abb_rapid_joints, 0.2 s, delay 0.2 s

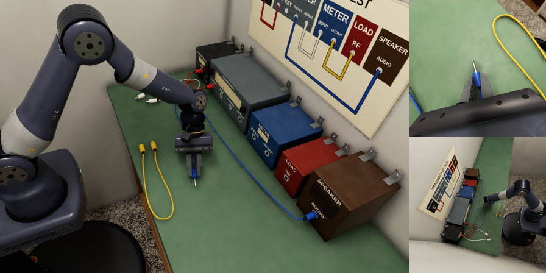R joints -1 47 84 -31 64 126, 508 -94 21, -15 -46 -87, -95 31 1, 16. Torso joints 510. Base. Camera 293 -584 730, 31 62 -72, 91 -41 4
MoveAbsJ [-1.1,46.6,83.7,-30.8,63.9,126.1], vmax, fine, tool0;
g_MoveTo 15.6;
Set_torso [509.6];
Set_base [0.0,0.0,0.0];

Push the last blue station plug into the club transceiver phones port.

MoveAbsJ [-3.7,39.8,82.6,-30.7,68.2,117.3], vmax, fine, tool0;
g_MoveTo 0.0;
Set_base [0.1,0.0,0.0];
